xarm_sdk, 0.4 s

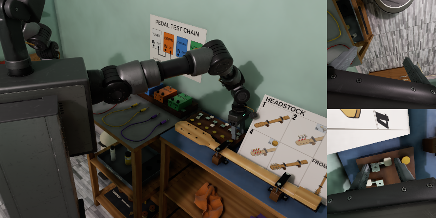R 108 -842 52, -14 -6 -99, -44 90 1, 59. L 454 -52 211, 0 0 -100, 0 100 0, 110. Base. Camera -745 -138 829, 79 -30 -53, -33 -94 3
right.set_servo_cartesian([108.2, -841.8, 52.1, 179.7, -8.8, -154.1])
right.set_gripper_position(456)
left.set_servo_cartesian([453.8, -51.8, 210.9, 180.0, -0.1, -180.0])
left.set_gripper_position(850)
base.move(0.0, 0.0, 0.0)

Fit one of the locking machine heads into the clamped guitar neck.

right.set_servo_cartesian([108.5, -841.7, 44.8, 179.8, -8.8, -154.1])
left.set_servo_cartesian([453.7, -51.7, 210.9, 180.0, 0.0, -180.0])
base.move(0.2, 0.0, 0.0)
